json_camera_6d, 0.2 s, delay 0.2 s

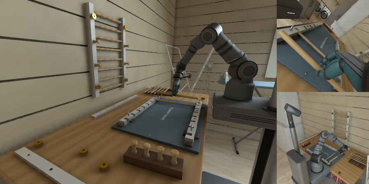R 263 16 958, -2 97 23, -57 18 -80, 11, tips 13 27 105, 18 50 105, 4 51 105. Base. Camera 309, 0 -97 -24
{"arm": {"position": [0.263, 0.016, 0.958], "rotation": [0.824, 0.147, -0.546, -0.566, 0.180, -0.805], "gripper": 0.011, "thumb": [0.013, 0.027, 0.105], "index": [0.018, 0.050, 0.105], "middle": [0.004, 0.051, 0.105]}, "base": [0.000, 0.000, 0.000]}

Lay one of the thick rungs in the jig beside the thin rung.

{"arm": {"position": [0.262, 0.025, 0.922], "rotation": [0.887, 0.118, -0.446, -0.461, 0.213, -0.861], "gripper": 0.000, "thumb": [0.014, 0.041, 0.101], "index": [0.017, 0.041, 0.102], "middle": [0.004, 0.047, 0.104]}, "base": [0.000, 0.000, 0.000]}
